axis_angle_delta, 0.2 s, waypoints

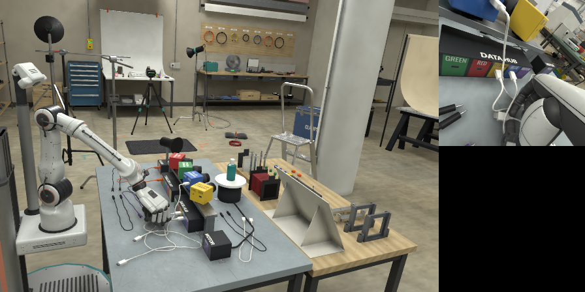R 485 -268 -1, 0 0 -100, 72 -69 0, 1, tips 24 46 155, 27 75 157, 9 62 99, -14 57 88, -30 56 79. Base. Camera 190 -1573 836, 38 87 -31, 92 -38 8

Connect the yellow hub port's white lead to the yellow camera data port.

position: 0.0 0.0 -0.1; gripper: 0.0; thumb: 0.0 0.5 -0.2; index: 0.0 -0.3 -0.2; middle: 0.0 0.0 -0.4; ring: 0.0 0.1 -0.4; little: 0.0 0.1 -0.3
base: 0.0 0.0 0.0
